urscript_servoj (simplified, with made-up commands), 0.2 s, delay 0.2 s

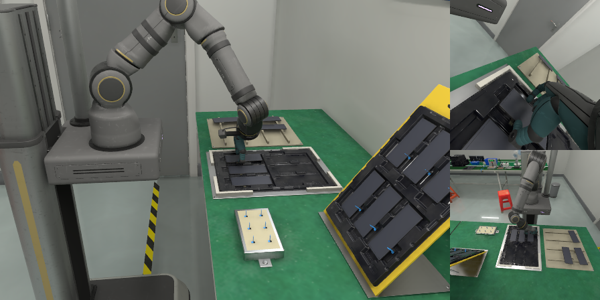R joints -11 39 -29 113 62 65 -150, 405 10 4, 0 1 -100, -1 100 1, 26, tips 14 13 91, 14 66 92, 6 38 53. Torso joints 524. Base. Camera 242 -985 497, 11 90 -42, 99 -11 1
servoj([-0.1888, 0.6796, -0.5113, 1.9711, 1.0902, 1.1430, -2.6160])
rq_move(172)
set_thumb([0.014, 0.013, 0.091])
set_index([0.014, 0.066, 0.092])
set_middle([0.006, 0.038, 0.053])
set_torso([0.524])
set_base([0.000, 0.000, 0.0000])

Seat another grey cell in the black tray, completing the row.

servoj([-0.1884, 0.6833, -0.5092, 1.9712, 1.0932, 1.1391, -2.6195])
rq_move(219)
set_thumb([0.014, 0.015, 0.091])
set_index([0.014, 0.064, 0.092])
set_base([0.000, 0.000, 0.0003])
